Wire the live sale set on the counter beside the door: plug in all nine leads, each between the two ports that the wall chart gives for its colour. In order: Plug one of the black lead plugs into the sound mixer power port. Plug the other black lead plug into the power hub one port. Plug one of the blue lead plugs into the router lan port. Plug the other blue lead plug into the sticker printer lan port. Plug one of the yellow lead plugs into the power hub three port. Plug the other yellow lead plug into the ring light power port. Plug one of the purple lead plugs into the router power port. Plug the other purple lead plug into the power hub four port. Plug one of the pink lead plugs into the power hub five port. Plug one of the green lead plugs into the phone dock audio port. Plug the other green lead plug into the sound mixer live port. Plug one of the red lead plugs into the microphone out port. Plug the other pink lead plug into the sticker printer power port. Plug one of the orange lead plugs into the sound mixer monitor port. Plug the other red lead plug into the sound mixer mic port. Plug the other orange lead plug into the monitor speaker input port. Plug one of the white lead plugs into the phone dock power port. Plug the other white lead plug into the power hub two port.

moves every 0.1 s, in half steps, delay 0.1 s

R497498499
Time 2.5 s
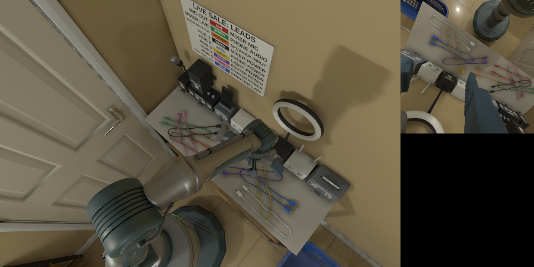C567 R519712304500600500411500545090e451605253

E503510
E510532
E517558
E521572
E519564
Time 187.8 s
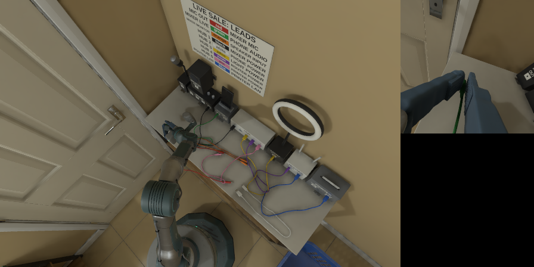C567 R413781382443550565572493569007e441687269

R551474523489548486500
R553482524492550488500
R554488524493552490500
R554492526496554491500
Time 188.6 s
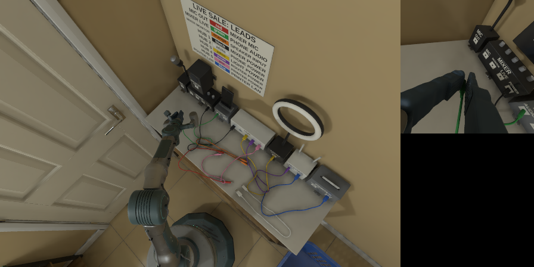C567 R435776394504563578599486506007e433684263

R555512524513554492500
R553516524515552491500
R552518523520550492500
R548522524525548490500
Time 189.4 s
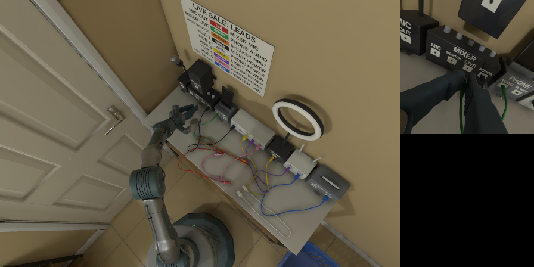C567 R456783405563539568576487437007e425701286

R508504503507506497500
hold
R500498496
hold
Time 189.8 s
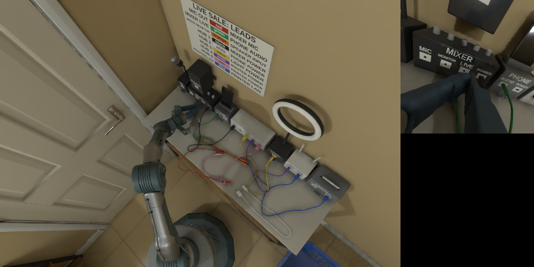C567 R459785407569531565571490430000e424706290

hold
hold
hold
R502486495489492505540
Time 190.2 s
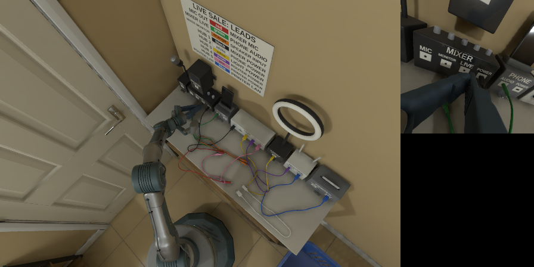C567 R459785406569531565571490430000e424706290

R500472491479482511540
R500464487476474515540
R498470486476468515540
R498474484478464515538
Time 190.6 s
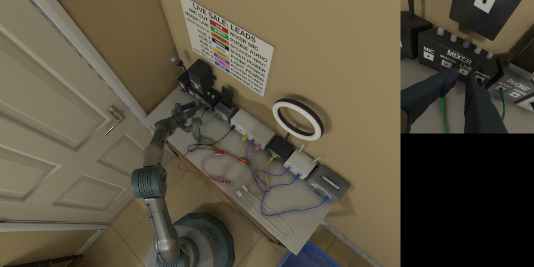C567 R459781405560543568578486440032e427699284

R498474482482464515500
R498472480487462512500
R499474480490462511500
R500474478496462509500
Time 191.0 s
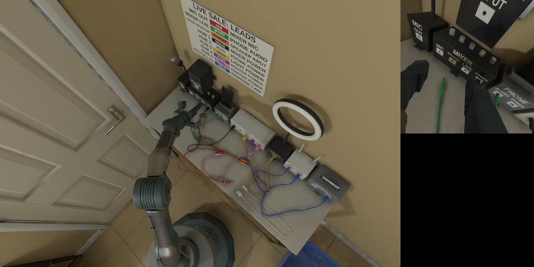C567 R458776402537557574592487464070e434690273

R499476478499462508500
R500478478501460508500
R501480478504460508500
R501482476508462506500
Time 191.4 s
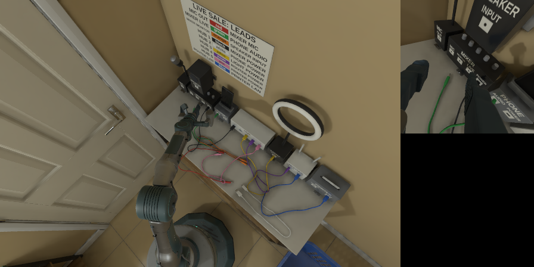C567 R458771398512559580599492492070e440685265

R500480478512464505500
R499482480516464504500
R498484481517464505500
R498486483522466504500
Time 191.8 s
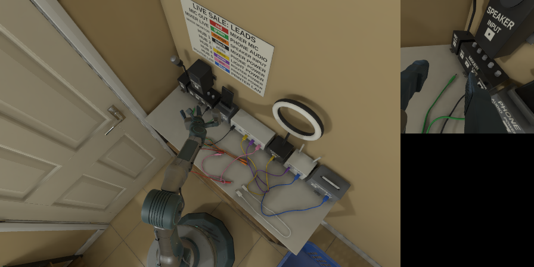C567 R458768394488553584598495518070e446684261

R499490485524468504500
R499496487525472502500
R498498490526476502500
R498500492518486502500
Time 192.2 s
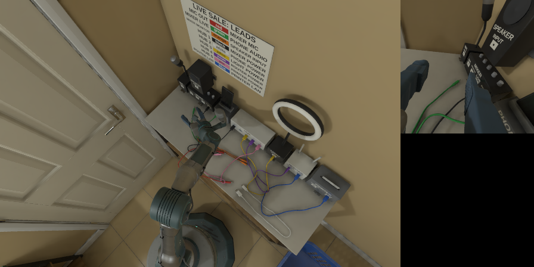C567 R457766391467539586592492539070e452686263

hold
hold
hold
hold
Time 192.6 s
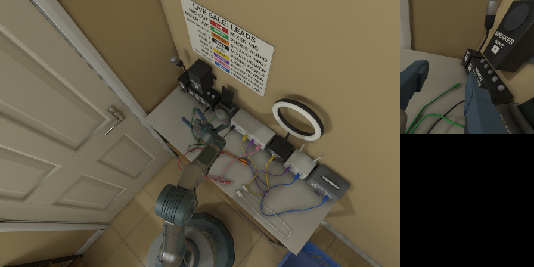C567 R457767390461532586589490544070e454687265

hold
hold
R499498499
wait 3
R497492500490502499470
R496488502481506497500
R496490505477510494500
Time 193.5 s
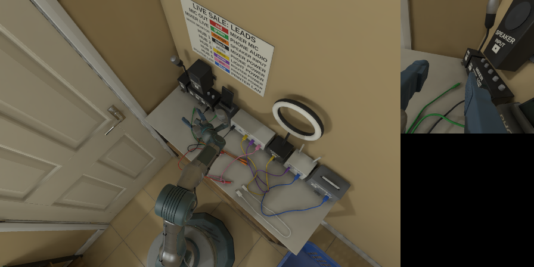C567 R457767390462534586589491544070e454687264

R496500505474512491500
R497506505475514491500
R496506507478516490500
R496508507482520491500
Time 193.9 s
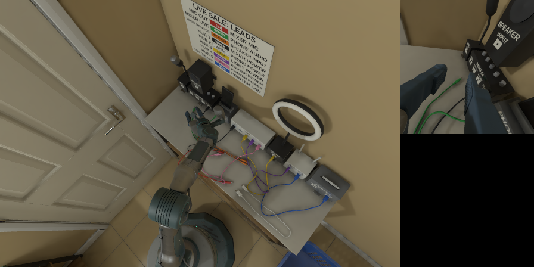C567 R456767392471551581592493538040e450685262

R496510509485522490500
R495514511488522488500
R495516513493524486500
R494522515499528487500
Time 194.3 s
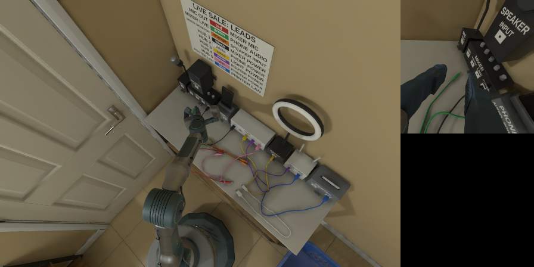C567 R455769394487561578596490525040e445684262

R494526517503532486500
R492528518506532487500
R490528518510530486500
R491526516513526489500
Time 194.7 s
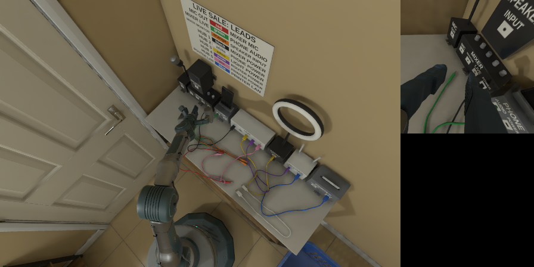C567 R454775398509561579598480503040e439686266

R494520515517518492500
R498516510517512496500
R496514507519508498500
R494510507520504503500
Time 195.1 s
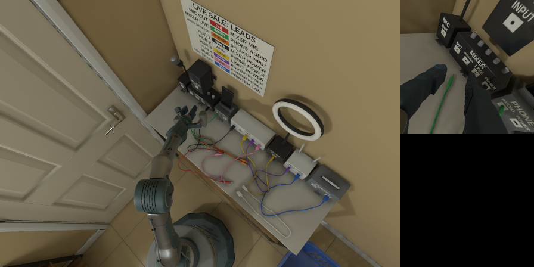C567 R453780402524551582596475487040e435690273

R494510507519502505500
R497508505521500507500
R495508505521498509500
R497510503518496510500
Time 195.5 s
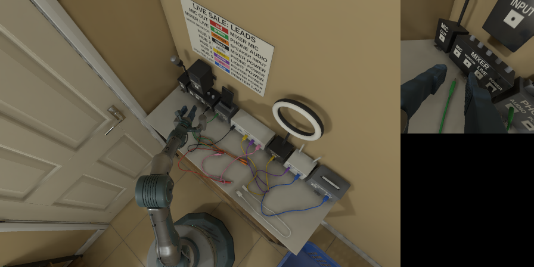C567 R451783404525540588596480482040e435693277

R498512502516494512500
R498506500511496508500
hold
hold
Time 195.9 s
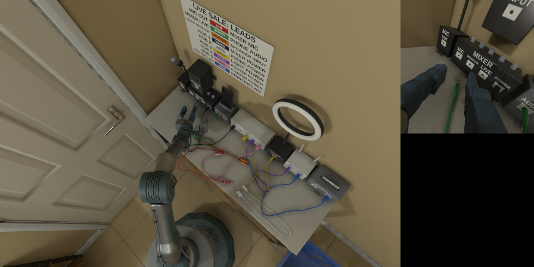C567 R451785405520532593598490483040e436695280

hold
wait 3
R503496496
hold
hold
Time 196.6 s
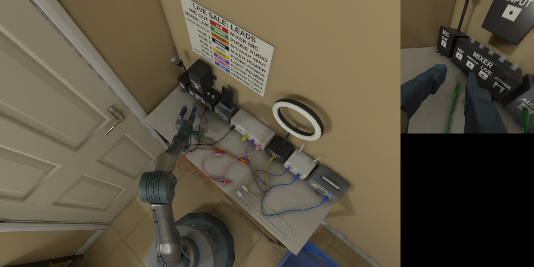C567 R451785405520531593598490483040e436695280

hold
R499516510500506500477
R500534518500512500500
R498540518500510500500
R501530506500506500500
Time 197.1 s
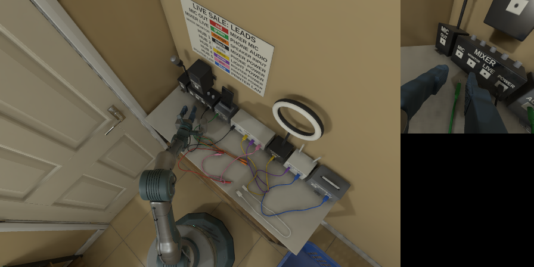C567 R450789407523532592597490479028e435698283

R502520500
R502514498500500500483
R502510498
hold
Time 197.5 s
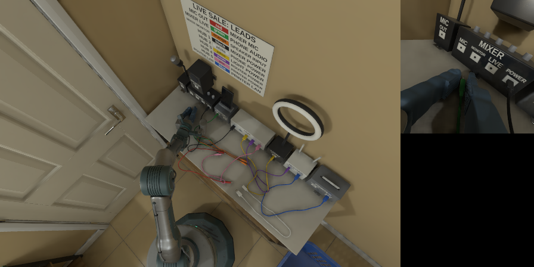C567 R450794408525531591597490477008e434702287

hold
hold
hold
R504496498
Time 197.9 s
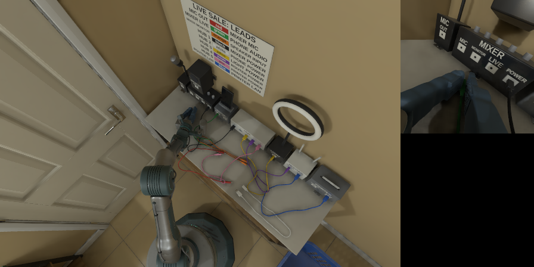C567 R450794408525531592597490477007e434702287

R504482496498502500500
R506472494502510498500
R507466490506520496500
R507472488506526496500
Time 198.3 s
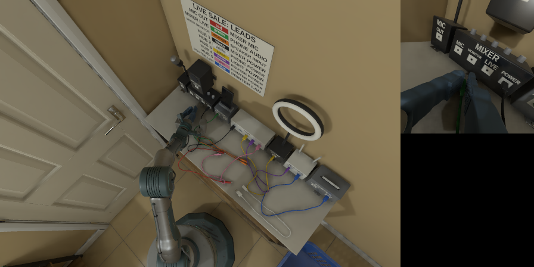C567 R451791408530531591596489472007e434700286

R508476486504530496500
R510478484502530498500
R514480486500532498500
R517484489498532500500
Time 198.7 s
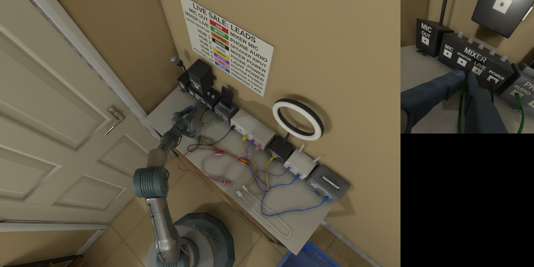C567 R453786406548528583588489453007e428700286

R517488494498532502500
R523494502499532504500
R525498508499528504500
R517500507499518503500
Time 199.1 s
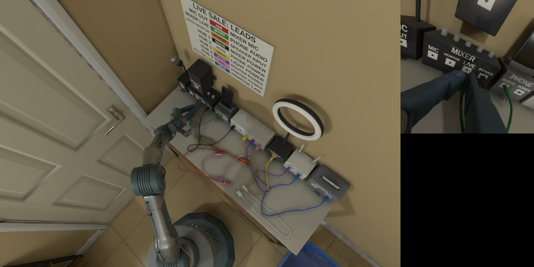C567 R457785406565530570575489435007e425703288

hold
hold
R501496497
R503496501
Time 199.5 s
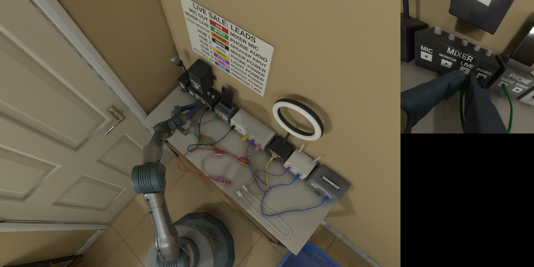C567 R458785406569531566571489431007e424705290

R509496509500498500500
R514496516
R514496516
R509496509
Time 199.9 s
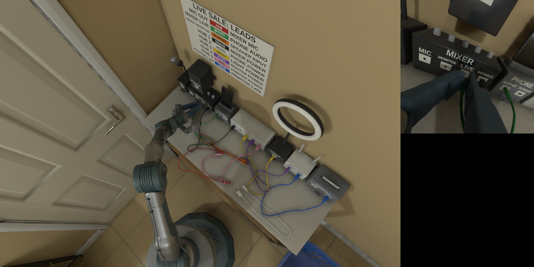C567 R460785409568531566572489431007e425706291

R507496506
R509496505502498499500
R509496505506500495500
R506494504511500491500
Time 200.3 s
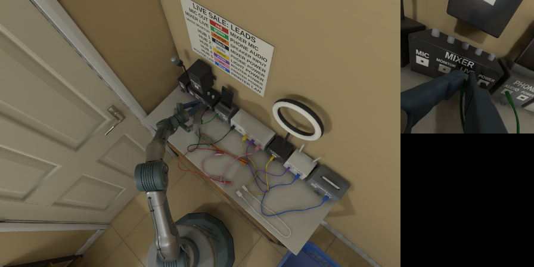C567 R462785411568530567572489432007e426707292

R505494502509500492500
hold
hold
R502492499502500499500
